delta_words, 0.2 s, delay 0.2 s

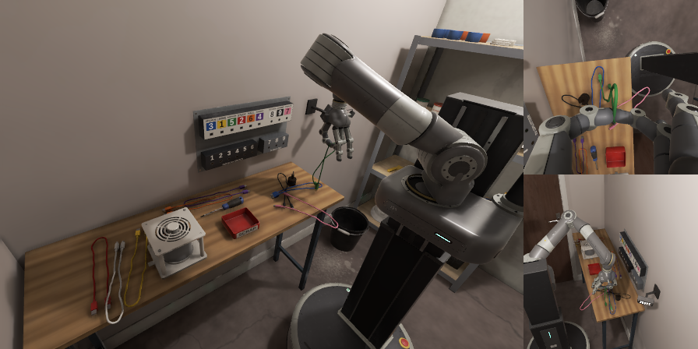R 340 487 1003, 1 100 -2, 47 -3 -88, 0, tips 0 -8 155, 30 94 177, 0 13 157, -30 94 177. Base. Camera 1562, 4 55 84, 100 -7 0

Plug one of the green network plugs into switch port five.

R right 22 down 54 near 41 tipaway 0 open 1t500517489i500500500m500471482r500500500 B500500500
